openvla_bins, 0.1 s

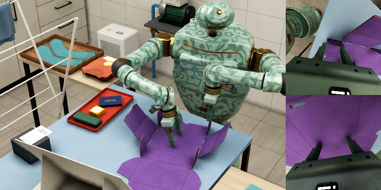R 142 183 1877, 26 86 44, 35 -51 78, 80. L 291 87 1888, 1 84 53, -36 50 -79, 45. Base. Camera 1186, -2 -84 -54

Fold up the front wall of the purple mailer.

128 128 128 128 128 128 185 128 132 128 128 128 128 147 128 128 128
